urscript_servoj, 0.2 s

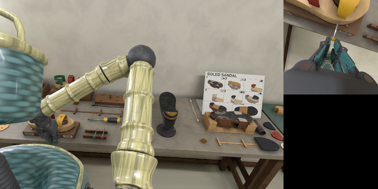R joints 117 9 66 122 -94 -67 -66, 545 142 61, 30 -2 -95, -5 -100 0, 13. Torso joints 539. Base. Camera -153 -215 787, 84 -9 -53, -6 -100 7
servoj([2.0468, 0.1618, 1.1466, 2.1351, -1.6339, -1.1637, -1.1448])
rq_move(226)
set_torso([0.539])
set_base([0.000, 0.000, 0.0000])

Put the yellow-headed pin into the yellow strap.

servoj([2.0391, 0.1722, 1.1366, 2.1009, -1.6351, -1.1572, -1.1872])
rq_move(255)
set_base([0.000, 0.000, -0.0003])
